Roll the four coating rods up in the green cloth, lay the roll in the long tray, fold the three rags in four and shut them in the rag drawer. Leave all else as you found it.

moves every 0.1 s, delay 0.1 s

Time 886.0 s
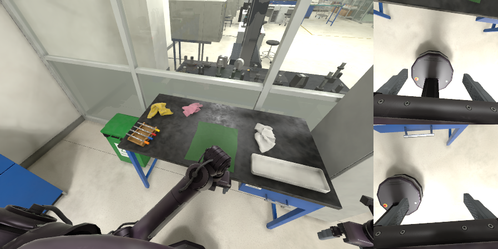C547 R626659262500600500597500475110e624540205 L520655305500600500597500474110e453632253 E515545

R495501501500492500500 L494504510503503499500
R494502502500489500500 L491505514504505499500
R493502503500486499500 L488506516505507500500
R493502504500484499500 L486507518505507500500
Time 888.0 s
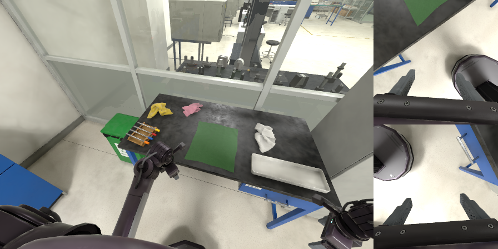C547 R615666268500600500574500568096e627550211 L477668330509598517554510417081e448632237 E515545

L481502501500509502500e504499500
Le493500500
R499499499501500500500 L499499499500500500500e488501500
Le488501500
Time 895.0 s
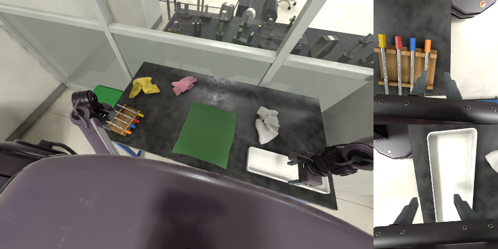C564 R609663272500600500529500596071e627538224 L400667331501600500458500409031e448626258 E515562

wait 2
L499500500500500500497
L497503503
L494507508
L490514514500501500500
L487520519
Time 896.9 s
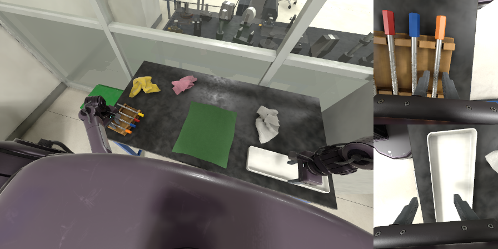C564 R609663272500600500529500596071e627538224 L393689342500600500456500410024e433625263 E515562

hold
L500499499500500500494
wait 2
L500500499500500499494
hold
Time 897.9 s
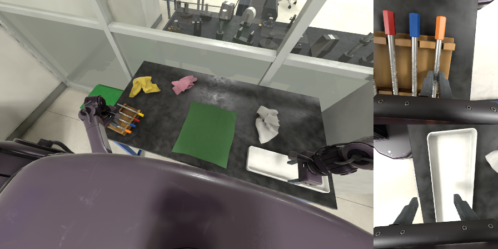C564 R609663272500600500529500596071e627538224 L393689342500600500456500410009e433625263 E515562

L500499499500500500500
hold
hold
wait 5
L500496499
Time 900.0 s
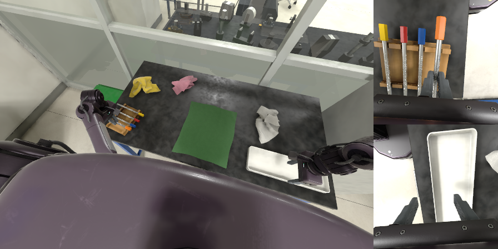C564 R609663272500600500529500596071e627538224 L401677340500600500458500409009e442626259 E515562

L535499490500499500500
L540499489500498499500
L543499488
L545500487500499500500
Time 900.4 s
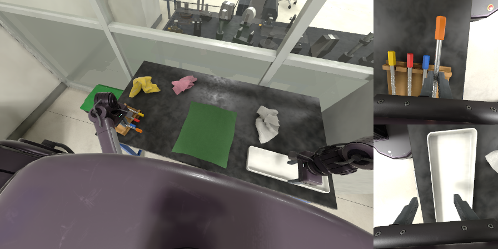C564 R609663272500600500529500596071e627538224 L418676336500600500460500408009e448627250 E515562

L548500487500499500500
L550500487500498499500
L550499486
L550499486499499499500
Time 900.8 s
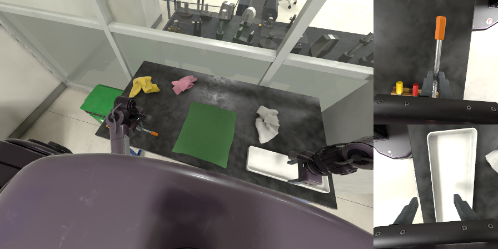C564 R609663272500600500529500596071e626538224 L437677331500600501462500407009e449626242 E515562

L550500486499499500500
L548500487500499500500
L547499487500498499500
L544499487
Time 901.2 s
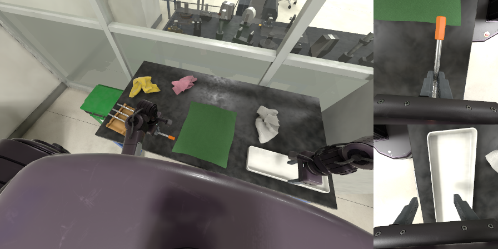C564 R609663272500600500529500596071e626538224 L462677324499600500464500407009e444626236 E515562

L542500488500499499500e490501505
L538500490e491501508
L536500490500499500500e497501510
L535500489
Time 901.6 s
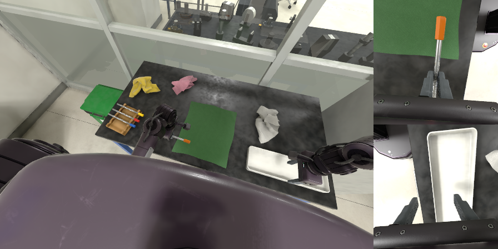C564 R609663272500600500529500596071e626538224 L479677320500600500466500406009e441626238 E515562

L535502487500499499500
L536503486
L536504486
L535505486
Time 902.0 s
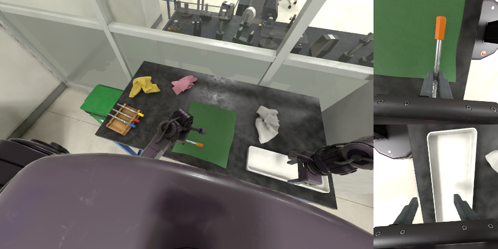C564 R609663272500600500529500596071e626538224 L495678314500600500467500406009e441626242 E515562

L533506486500499500500
L528507487
L523507489500499499500
L516508492
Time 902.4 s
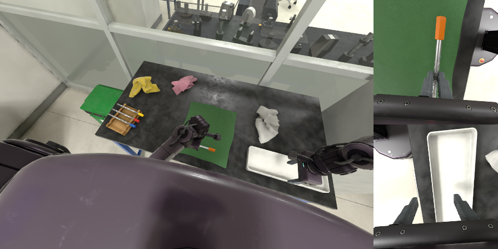C564 R608663272500600500529500596071e626538224 L511682308499600500468500405009e444627248 E515562

L510508495
L504509497
L501510499
L499510499
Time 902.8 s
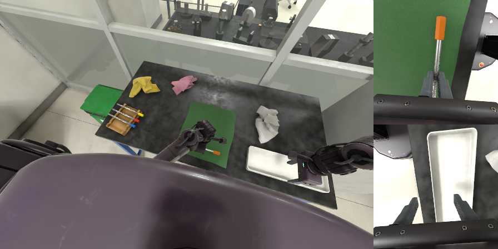C564 R608663272500600500529500596071e626538224 L515685306500600500469500405009e445627250 E515562

L499510499
L499507500
L499504500
hold
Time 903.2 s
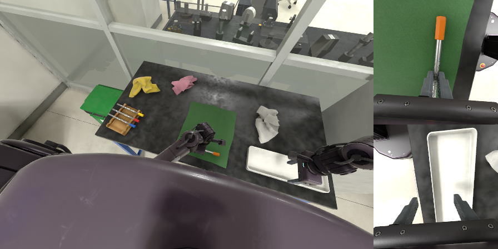C564 R608663272500600500529500596071e626538224 L516690306500600500469500405009e445627250 E515562

hold
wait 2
L498500499
L498502499
hold
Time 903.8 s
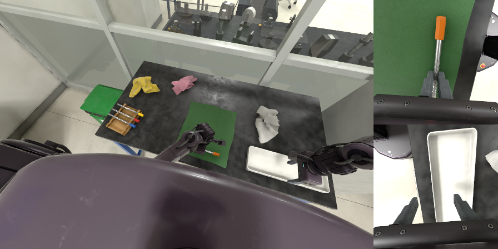C564 R608663272500600500529500596071e626538224 L515690306500600500469500405009e445627250 E515562

L499501500
L499501500
L499502499
hold
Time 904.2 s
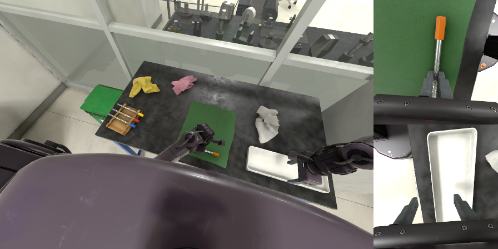C564 R608663272500600500529500596071e626538224 L515691307500600500469500405009e445627250 E515562

L499501499
L499501500
L499502500
L499502499
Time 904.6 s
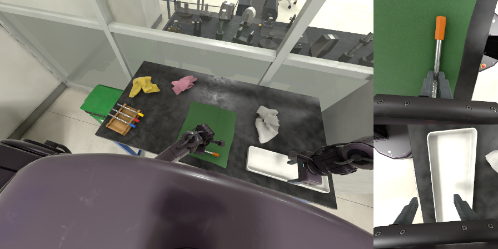C564 R608663272500600500529500596071e626538224 L515692307500600500469500405009e445627250 E515562

L499502499
L499499500
hold
hold
L499499499
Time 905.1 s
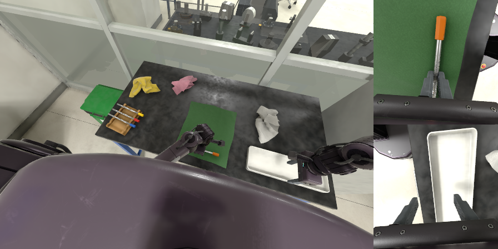C564 R608663272500600500529500596071e626538224 L515693307500600500469500405009e445627250 E515562

hold
hold
L499500499500500500506
hold
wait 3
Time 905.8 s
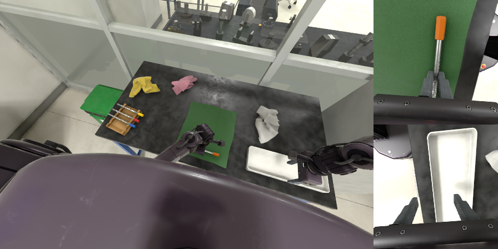C564 R608663272500600500529500596071e626538224 L516693307500600500469500405010e445627250 E515562

hold
hold
hold
hold
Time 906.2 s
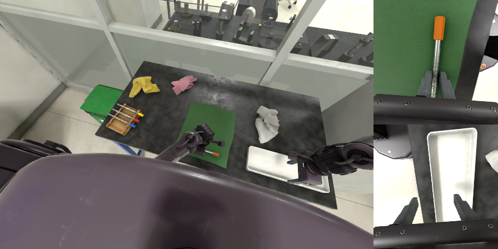C564 R608663272500600500529500596071e626538224 L515693306500600500469500405015e445627250 E515562

L499497500
L499494499
L499489499
L499486499
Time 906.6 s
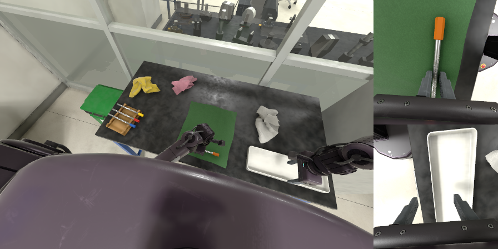C564 R608663272500600500529500596071e626538224 L516691306500600500469500405015e445627250 E515562

L499485500
L497486501
L492487503
L486489504500501500503
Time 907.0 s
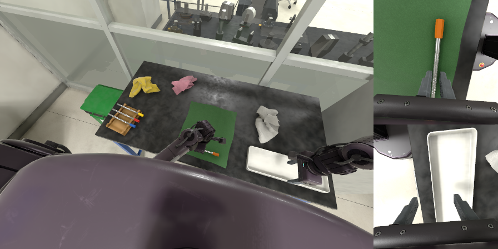C564 R608663272500600500529500596071e626538224 L514684307500600500469500405015e444627249 E515562

L478490507
L470491510500501500504
L463491513500502500500
L459492515
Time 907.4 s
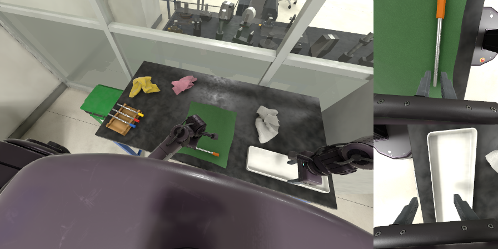C564 R608663272500600500529500596071e626538224 L504680311500600500467500406019e442627246 E515562

L455492516500501500500
L452493517500501500503
L450494518501501500500
L450495518501501500500
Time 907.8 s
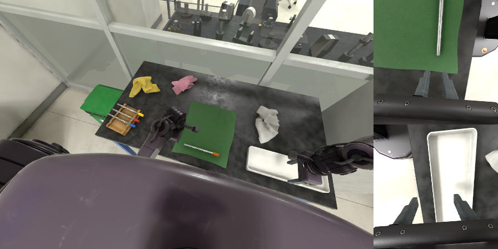C564 R609663272500600500529500596071e626538224 L484677319501600500465500406022e442626239 E515562

L451496517500501501500
L452497517500501501500
L454497517500502500500
L457498515500501500503
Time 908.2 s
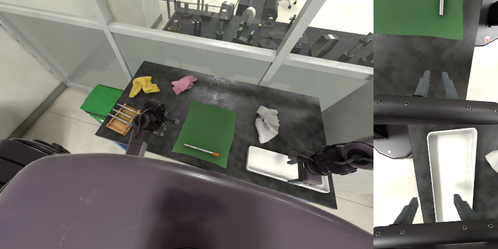C564 R609663272500600500529500596071e626538224 L462676327500600500464500407022e445626238 E515562

L456500515501501501500
L454500517
L452500518500501500500
L450501518500501500500
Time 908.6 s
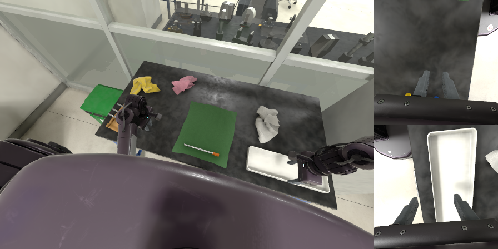C564 R609663272500600500529500596071e626538224 L440676335501600500462500408025e449627246 E515562

L449502518500502501500
L449501518
L451501518501501500500
L454502517501501500500
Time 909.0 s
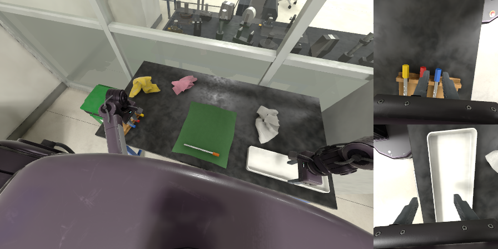C564 R609663272500600500529500596071e627538224 L421677342500600500460500408025e446626255 E515562

L458503515
L463503513500501500500
L470503510500502500500
L476503507
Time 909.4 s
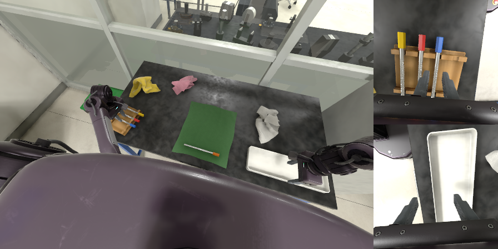C564 R609663272500600500529500596071e627538224 L403678349501600500458500409025e439624266 E515562

L485504504
L493506502501501501500
L498510500
L500513499
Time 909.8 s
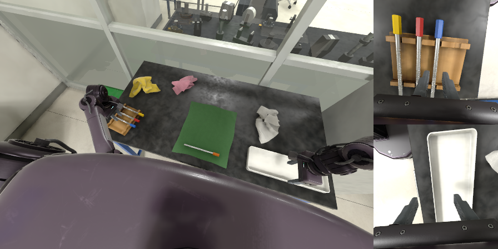C564 R609663272500600500529500596071e627538223 L398681351500600500457500410025e434623269 E515562

L500515499
L499514499
L499510499
L500506499
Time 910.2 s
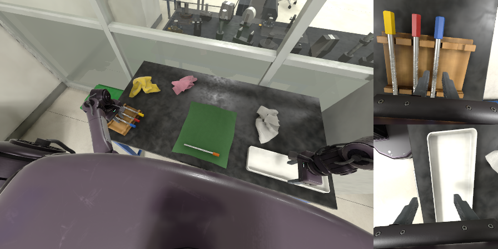C564 R609663272500600500529500596071e627538224 L398687351500600500457500410025e431623269 E515562

hold
L500500499
hold
hold
L500500499500500500494
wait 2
L499499499
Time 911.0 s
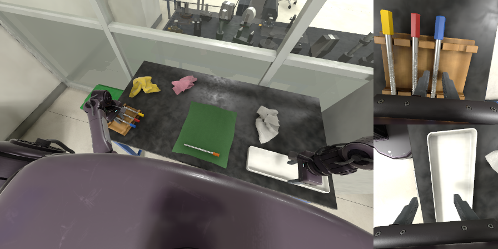C564 R609663272500600500529500596071e627538224 L398689351500600501457500410025e431623268 E515562

L499499499500500500494
hold
L500499499500500500495
hold
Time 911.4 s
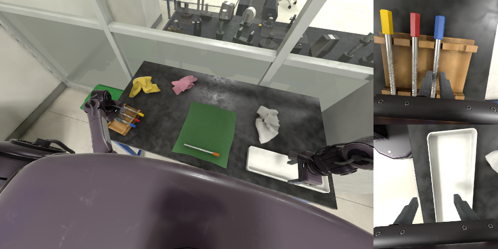C564 R609663272500600500529500596071e627538224 L398689351500600500457500410014e431623268 E515562

L500499499500500499497
hold
L500500500500500500500
hold
